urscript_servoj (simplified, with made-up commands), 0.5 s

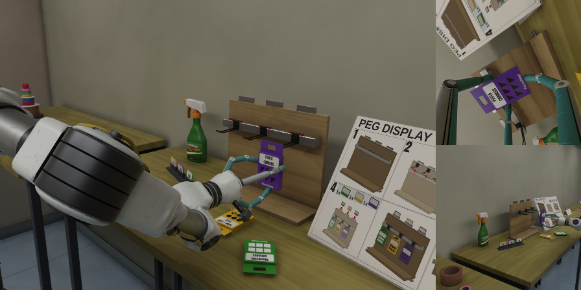R joints 75 83 -113 109 -65 -43 27, 638 -388 146, 100 8 -1, -7 86 -51, 77, tips 0 -45 199, 38 22 199, -40 23 199. Torso joints 400. Base. Camera -67 -1004 485, 63 73 -27, 76 -65 1
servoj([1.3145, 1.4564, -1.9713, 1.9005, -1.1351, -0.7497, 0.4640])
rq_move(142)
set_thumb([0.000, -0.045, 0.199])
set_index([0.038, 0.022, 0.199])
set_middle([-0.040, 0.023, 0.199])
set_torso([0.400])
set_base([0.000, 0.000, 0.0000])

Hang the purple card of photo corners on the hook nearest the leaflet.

servoj([1.3096, 1.3270, -1.9337, 1.7576, -1.0827, -0.7268, 0.4654])
rq_move(164)
set_thumb([0.000, -0.039, 0.199])
set_index([0.031, 0.018, 0.198])
set_middle([-0.032, 0.017, 0.198])
